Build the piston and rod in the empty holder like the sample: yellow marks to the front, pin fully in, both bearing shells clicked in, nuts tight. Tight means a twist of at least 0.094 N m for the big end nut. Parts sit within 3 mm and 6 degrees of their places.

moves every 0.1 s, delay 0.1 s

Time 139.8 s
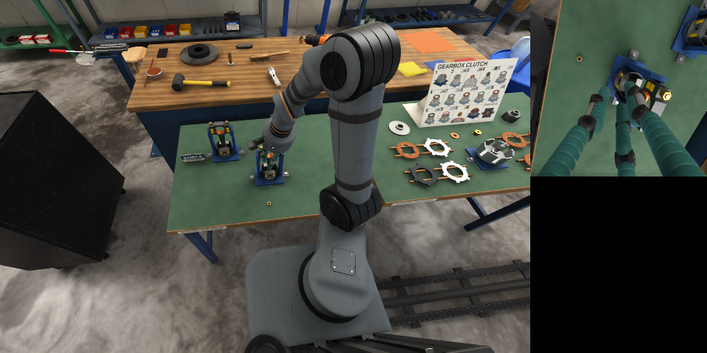C557 R499667366488599512403486517026e527546328

R503552475497459490500
R501552475496464492500
R499551475496469493500
R498547475497474495500
R498536480498482497500
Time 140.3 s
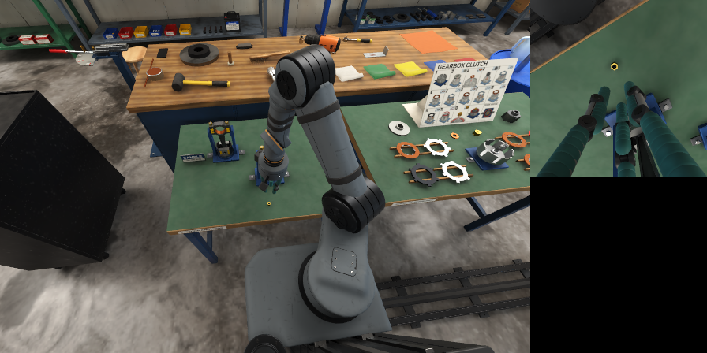C557 R500695352499600501411499455026e510563342

R500525486498489498500e491522502
R500512493499495499500
R500503498
hold
hold
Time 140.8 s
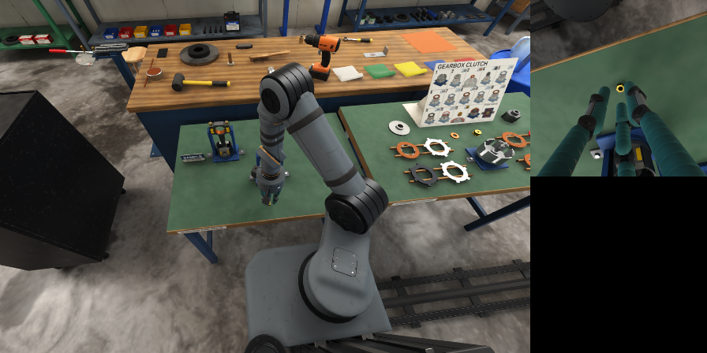C557 R500701348501600499416500446026e506569343

hold
hold
R499510501500493501500
R499520502501487501500
R500521501500489501500
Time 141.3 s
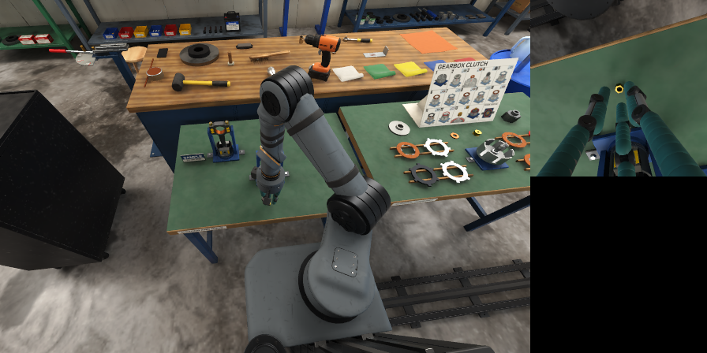C557 R500706349500600500422500438026e505573344

R499516501500495501500
R499509501500498500500
R500502500
Re515502485
R500500500500500500474
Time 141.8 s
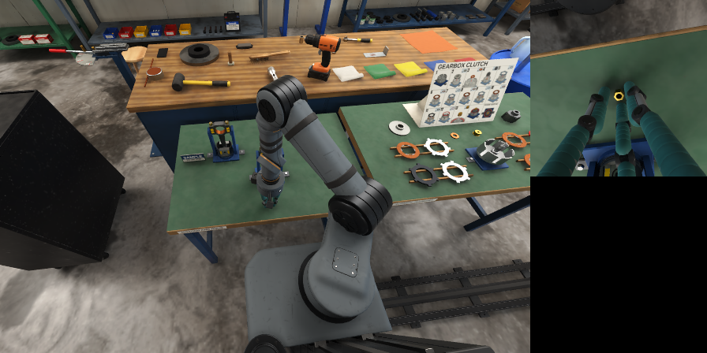C557 R499710349500600500425500434026e504577346

R500500500
Re515503486
Re515503486
Re515503486
Re515503486
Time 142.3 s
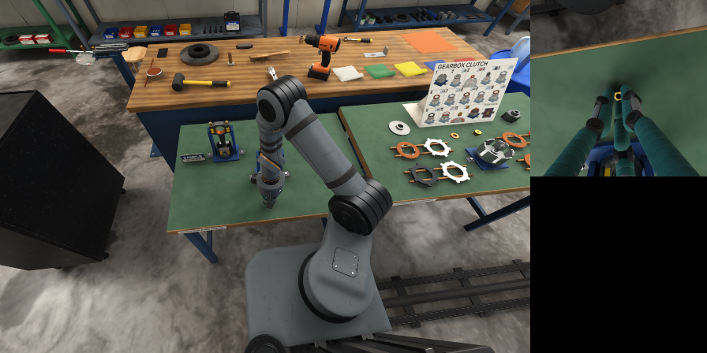C557 R499710349500600500425500434012e504577346

Re515503486
Re515503486
Re515503486
Re515503486
Re515503486
Re515503486
Re515503486
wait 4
Re508501493
Re508501493
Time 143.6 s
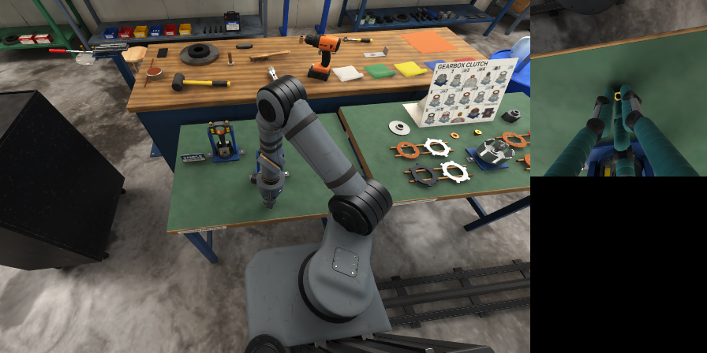C557 R499710349500600500425500434011e504577345

Re507501494
Re505501496
Re504501496
Re504501496
Re504501496
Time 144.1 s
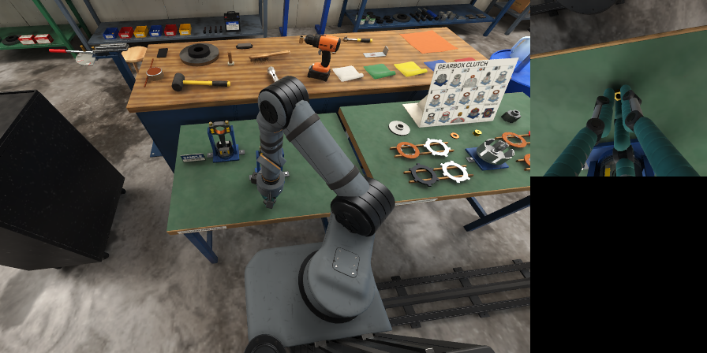C557 R500710349500600500425500434011e505577345

Re504501496
Re507501494
Re505501496
Re503501498
Re500500500
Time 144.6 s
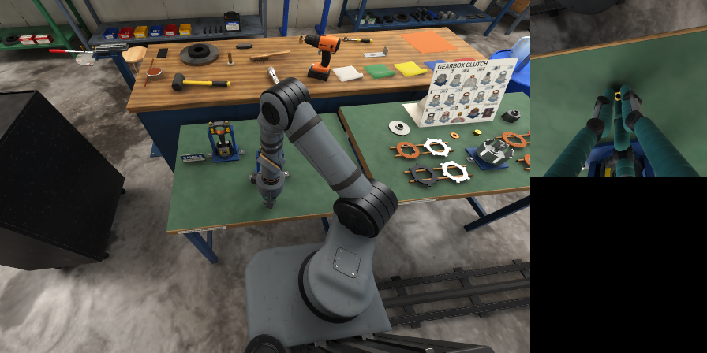C557 R500710349500600500425500434011e506578344

Re501500500
R499494501500499501500e504496497
R499481504501496501500
R499472508501494501500
R499472509500493501500
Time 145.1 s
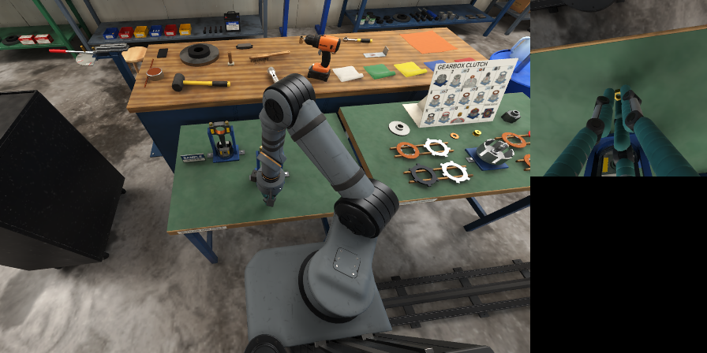C557 R499703351499600501428500430011e508572342

R498475510500493500500
R499476510501492500500
R499477509501492501500
R499482507501494501500e489480506
R500487505501495500500e473479519
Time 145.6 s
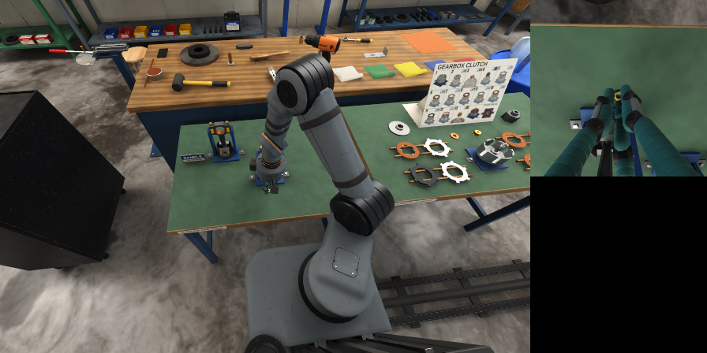C557 R498691356497600502438500421011e512561341

R497489505501495500500e474482514
R499490505502495500500e481487504
R503488501502494500500e488488494
R502484500502494500500e493486487
R501487500502494500500e497489486
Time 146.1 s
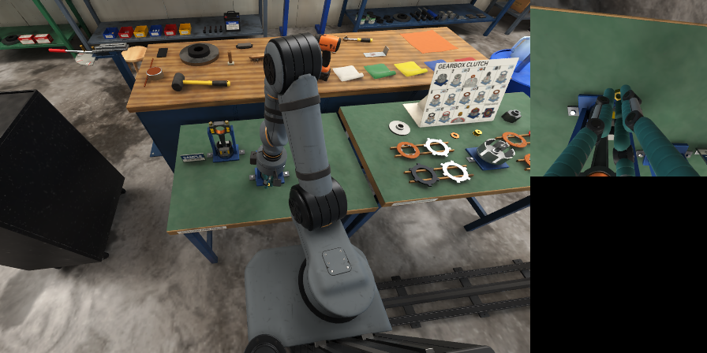C557 R497684358494600503445500417011e507554341

R502491501501495499500
R502492504501495500500
R502485508502492501500
R503470514503482502500
R504459520504473502500
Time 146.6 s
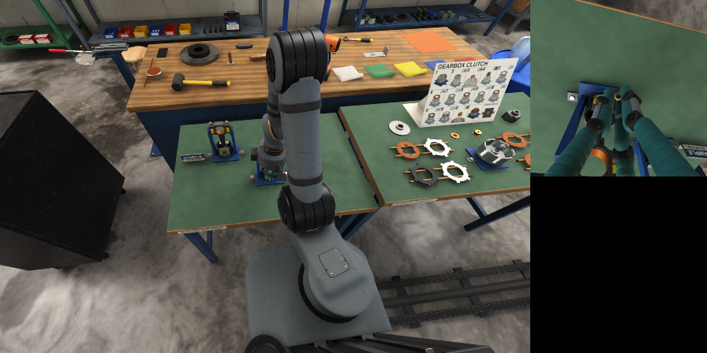C557 R498675362492600506461503408011e511548333

R506456523504469502500
R508458526503466500500
R511462529501462497500e512497496
R513469531500462494500
R514479532499464493500
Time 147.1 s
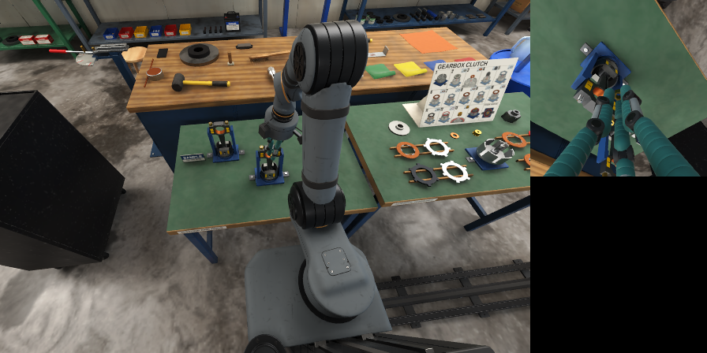C557 R503654376491600504524506403011e519544328

R515490530499468493500
R514500526499475494500
R509505519499483496500
R503504510500491498500
hold
